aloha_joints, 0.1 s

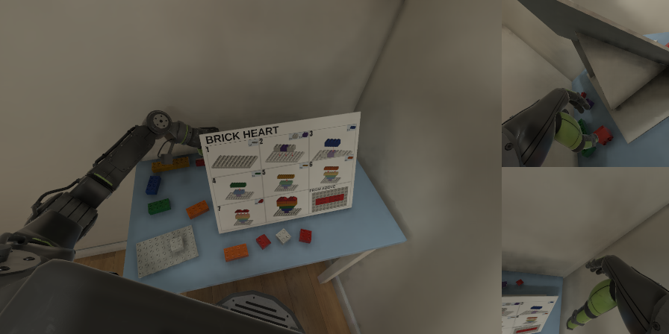R joints 109 17 -59 65 -117 104 -140, 585 -109 550, -1 0 -100, 100 0 -1, 96, tips 15 -12 123, 21 106 124, 4 106 125, -13 107 122, -28 104 102. L joints 28 40 -25 79 91 -63 -69, 520 231 76, 17 -23 -96, -35 90 -27, 50, tips 15 -14 125, 24 -79 126, 6 -80 126, -10 -40 66, -21 -39 60. Torso joints 472. Base. Camera 96 20 652, 58 15 -80, 25 -97 0
[0.482, 0.699, -0.436, 1.376, 1.594, -1.103, -1.204, 0.52, 0.015, -0.014, 0.125, 0.024, -0.079, 0.126, 0.006, -0.080, 0.126, -0.010, -0.040, 0.066, -0.021, -0.039, 0.060, 1.896, 0.293, -1.031, 1.130, -2.050, 1.817, -2.450, 1.00, 0.015, -0.012, 0.123, 0.021, 0.106, 0.124, 0.004, 0.106, 0.125, -0.013, 0.107, 0.122, -0.028, 0.104, 0.102, 0.472, 0.000, 0.000, 0.000]

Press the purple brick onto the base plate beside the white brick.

[0.480, 0.700, -0.435, 1.377, 1.593, -1.101, -1.205, 0.52, 0.015, -0.014, 0.125, 0.024, -0.079, 0.126, 0.006, -0.079, 0.126, -0.010, -0.040, 0.066, -0.021, -0.039, 0.060, 1.896, 0.292, -1.031, 1.128, -2.050, 1.817, -2.451, 1.00, 0.015, -0.012, 0.123, 0.021, 0.106, 0.124, 0.004, 0.106, 0.125, -0.013, 0.107, 0.122, -0.028, 0.104, 0.102, 0.472, 0.000, 0.000, 0.000]
